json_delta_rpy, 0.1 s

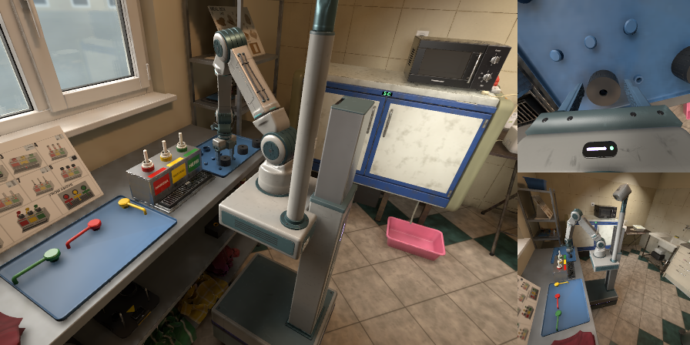R 426 -164 827, 0 1 -100, -20 -98 -1, 74. Base. Camera -289 777 1483, 41 -74 -52, -86 -51 5

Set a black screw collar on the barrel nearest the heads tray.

{"arm": {"position": {"x": -0.1, "y": -0.2, "z": 0.5}, "grip": 0.31}}
